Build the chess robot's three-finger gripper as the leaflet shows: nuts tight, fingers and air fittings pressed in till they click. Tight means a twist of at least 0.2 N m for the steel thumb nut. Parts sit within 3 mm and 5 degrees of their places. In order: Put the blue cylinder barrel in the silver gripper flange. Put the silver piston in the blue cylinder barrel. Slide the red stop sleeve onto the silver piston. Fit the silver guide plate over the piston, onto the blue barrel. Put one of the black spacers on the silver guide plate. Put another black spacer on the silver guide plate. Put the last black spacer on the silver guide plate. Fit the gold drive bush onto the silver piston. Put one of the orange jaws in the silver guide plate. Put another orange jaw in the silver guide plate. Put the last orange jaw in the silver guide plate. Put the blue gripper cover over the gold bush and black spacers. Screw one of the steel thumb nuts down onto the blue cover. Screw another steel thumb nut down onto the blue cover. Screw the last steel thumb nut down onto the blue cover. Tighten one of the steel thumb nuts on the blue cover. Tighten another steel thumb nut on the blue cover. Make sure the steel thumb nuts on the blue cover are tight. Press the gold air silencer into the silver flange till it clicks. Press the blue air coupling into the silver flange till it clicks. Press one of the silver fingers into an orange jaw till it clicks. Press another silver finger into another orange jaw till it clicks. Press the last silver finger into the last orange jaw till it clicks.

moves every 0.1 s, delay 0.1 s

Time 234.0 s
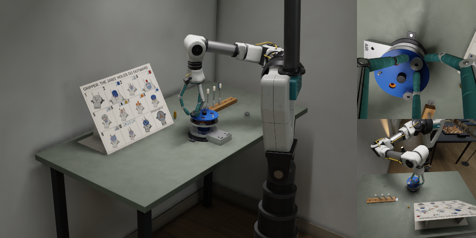C523 R518730806500600500438500578034t500476699i521512700m480512699e602674831

R500499499500437500500
R500499499500455500500
R501498498500476500500
hold
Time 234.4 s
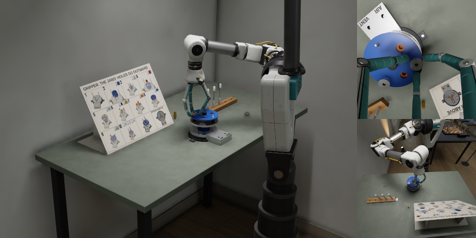C523 R518730806500600500402500518034t500476699i521512700m480512699e602673831

hold
hold
R500499499500501500500t500502500i497498500m502499500
R500499499500502500500t500508500i492496500m507496500
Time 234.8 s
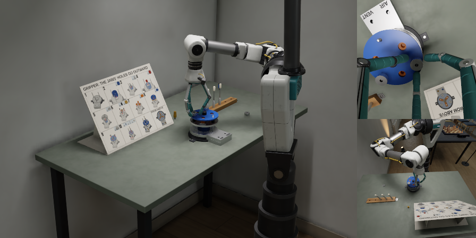C523 R519730806500600500401500511034t500476699i520512700m480512699e602673831

R500499499500504500500t500501500i498499499m501499500
R501499499500506500500t500505498i493496497m507496498
R501499499500511500500t500510497i487492495m513493496
R501499499500517500500t500515496i482490494m518490494
